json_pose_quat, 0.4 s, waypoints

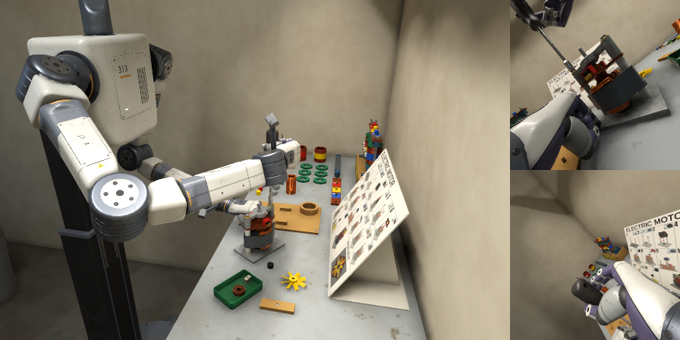R 495 67 322, -60 78 -17, 80 60 -6, 26, tips 15 23 124, 24 64 126, 7 65 125, -10 43 56, -22 41 51. L 462 93 16, 63 -11 -77, -76 13 -64, 0, tips 21 -44 80, 17 -51 125, 6 -44 74, -10 -41 66, -22 -39 60. Base. Camera 668 -846 644, -22 89 -39, 97 24 -1
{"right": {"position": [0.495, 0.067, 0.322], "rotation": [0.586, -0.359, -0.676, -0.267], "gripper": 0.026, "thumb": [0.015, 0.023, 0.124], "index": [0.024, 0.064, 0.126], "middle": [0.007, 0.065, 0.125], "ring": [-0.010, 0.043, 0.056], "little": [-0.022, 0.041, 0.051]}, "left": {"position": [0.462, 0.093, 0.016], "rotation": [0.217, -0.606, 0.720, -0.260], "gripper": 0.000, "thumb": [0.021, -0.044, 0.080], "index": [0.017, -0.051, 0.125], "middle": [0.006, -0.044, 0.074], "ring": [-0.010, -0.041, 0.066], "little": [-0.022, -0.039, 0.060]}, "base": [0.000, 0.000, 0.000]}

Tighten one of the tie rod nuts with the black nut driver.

{"right": {"position": [0.501, 0.068, 0.330], "rotation": [0.609, -0.309, -0.696, -0.221], "gripper": 0.011, "thumb": [0.017, 0.048, 0.117], "index": [0.021, 0.052, 0.121], "middle": [0.006, 0.053, 0.120], "ring": [-0.010, 0.044, 0.056], "little": [-0.021, 0.041, 0.051]}, "left": {"position": [0.463, 0.094, 0.000], "rotation": [0.210, -0.609, 0.724, -0.248], "index": [0.017, -0.051, 0.124], "little": [-0.022, -0.039, 0.059]}}
